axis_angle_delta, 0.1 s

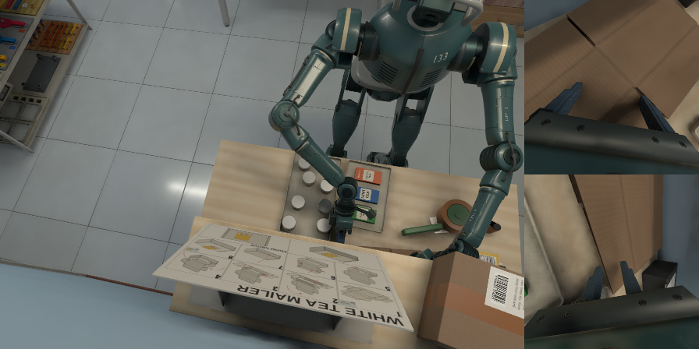R 629 -112 32, 70 7 -71, 71 7 70, 32. L 707 120 28, 39 -44 -81, -74 -67 0, 100. Base. Camera 869 -247 1228, -34 -14 -93, -20 98 -7

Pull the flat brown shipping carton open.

right position: 0.0 0.0 -0.2
left position: 0.0 0.0 -0.1; rotation: 0.90 -0.40 0.14 0.2; gripper: 10.0
base: 0.0 0.0 0.0
